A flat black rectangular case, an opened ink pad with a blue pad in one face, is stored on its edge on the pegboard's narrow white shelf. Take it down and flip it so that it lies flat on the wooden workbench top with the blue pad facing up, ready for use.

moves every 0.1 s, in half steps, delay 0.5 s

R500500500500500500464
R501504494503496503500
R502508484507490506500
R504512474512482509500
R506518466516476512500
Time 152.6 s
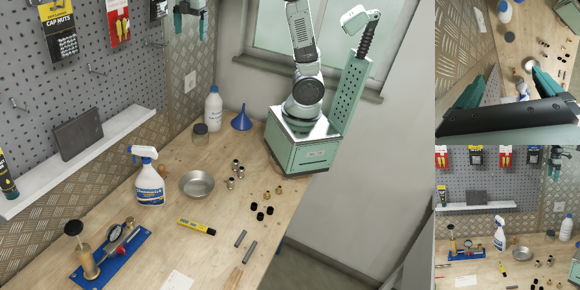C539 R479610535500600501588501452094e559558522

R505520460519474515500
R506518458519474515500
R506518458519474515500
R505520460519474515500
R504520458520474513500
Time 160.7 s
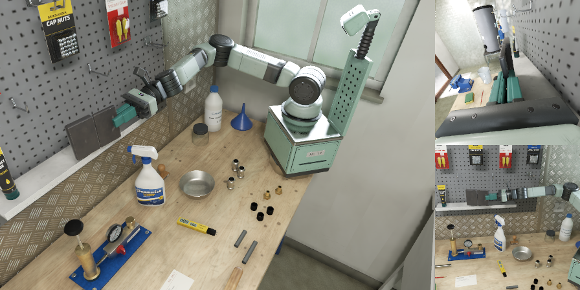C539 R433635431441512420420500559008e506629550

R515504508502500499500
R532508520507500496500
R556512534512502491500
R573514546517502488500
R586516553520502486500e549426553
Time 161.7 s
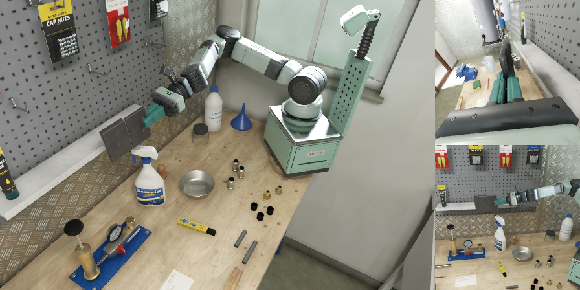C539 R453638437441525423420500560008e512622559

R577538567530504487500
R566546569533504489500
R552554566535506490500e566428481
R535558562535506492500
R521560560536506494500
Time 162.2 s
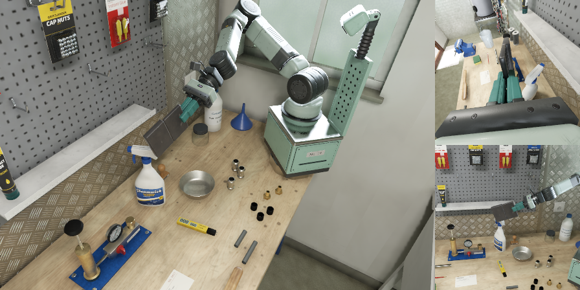C539 R478644453445548432421498562008e530600569

R511562558536506496500
R501564556537508499500
R494566552537508499500
R486566550537506499500e456504459
R480564549537506501500e445518462
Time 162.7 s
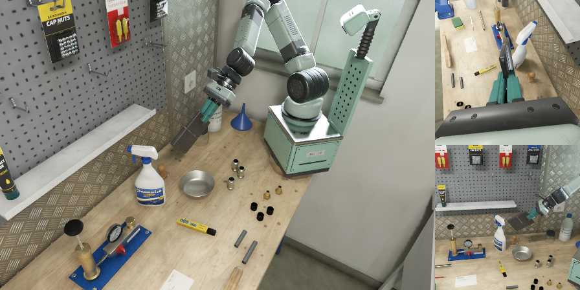C539 R493658471447572454424485563008e548580567

R476566548536506502500e437526461
R475566545534506502500e434534460
R472566547537506501500e430542459
R472566547537506501500e430550459
R475566545536506502500e432556457
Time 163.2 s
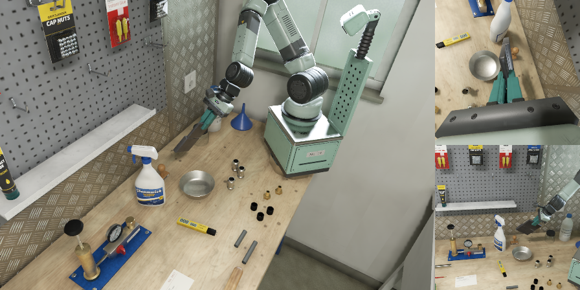C539 R491677486447583485428464559008e544575556

R475564545536506502500e436560458
R475564543534506502500e440566459
R479562536528506503500e447566463
R488556524518504502500e459558474
R495546511510502500500e471548485
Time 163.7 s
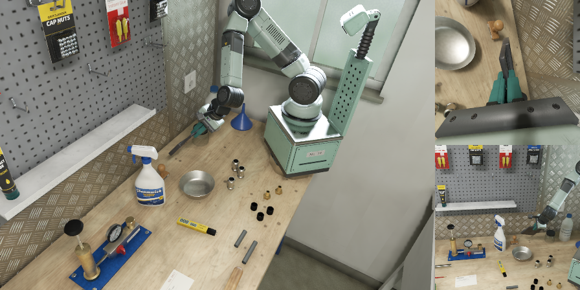C539 R484695499446582517431445547008e526586545

R499536504
R498528500
R500516500
hold
hold
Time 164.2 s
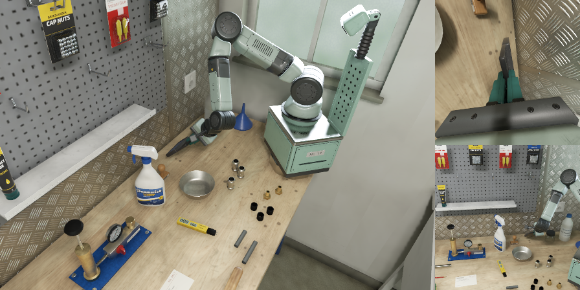C539 R479712509446574540434433535008e511602536

R500502500500500500540
R500502500500500500540
R500500500500500500540
R500500500500500500540
R500500500500500500540
hold
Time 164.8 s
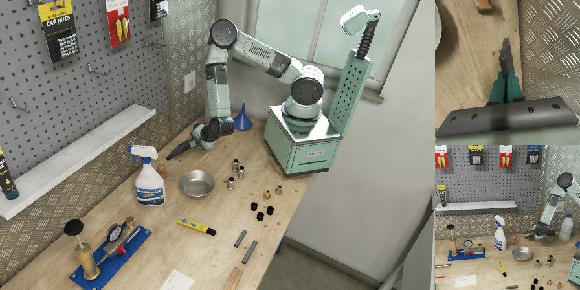C539 R479716509446574541434433534008e508608534

hold
hold
R502502499
R509516496500496508500
R518530492498490516500
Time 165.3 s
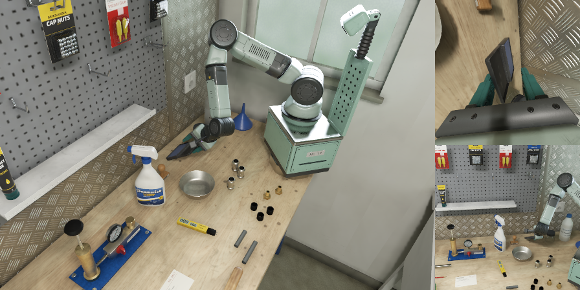C539 R479717509446573541434433534061e508608534

R521540491497488520500e475562484
R517544490499490520500e476570482
R512542491499494512500e479562483
R512534493e487544487
R514520493500500502500
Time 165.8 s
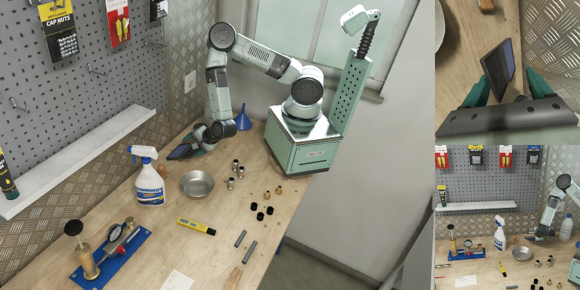C539 R480719508442571540436430532072e507610533

R516508493
R516502492
R519498490
R521482489
R523462489e505474495
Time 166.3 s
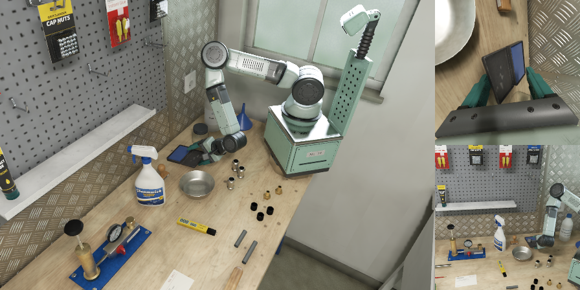C539 R485729506432564535443424529072e501626529

R523436489e512450501
R523418489e518430500
R523414489e525422500
R521424491e527430500
R514446493e520450501
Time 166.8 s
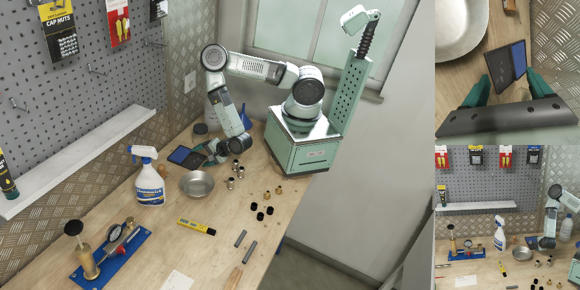C539 R490727503432564535443423529072e501627526

R507470496
R503486497
hold
hold
hold
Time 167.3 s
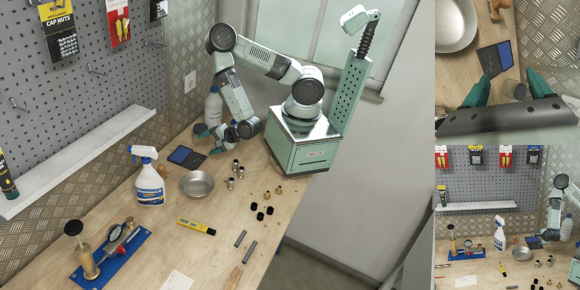C539 R496706500432564535443423530072e506609526

hold
hold
hold
hold
hold
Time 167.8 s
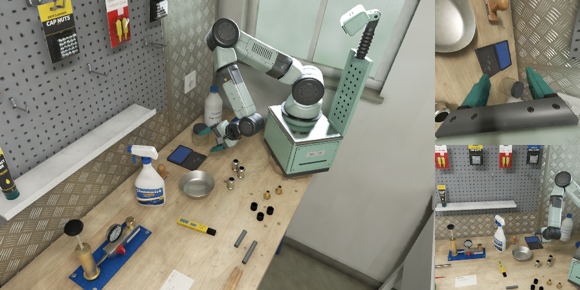C539 R497704500432564535443423530072e508605526

hold
hold
hold
hold
hold
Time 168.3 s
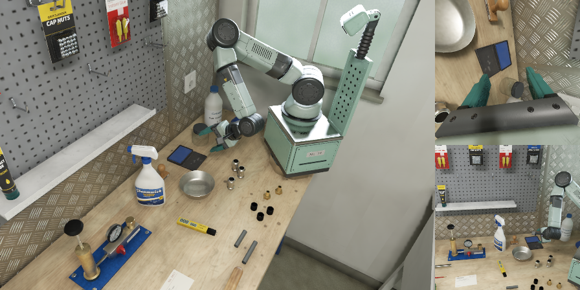C539 R497704500432564535443423530072e508605526

done
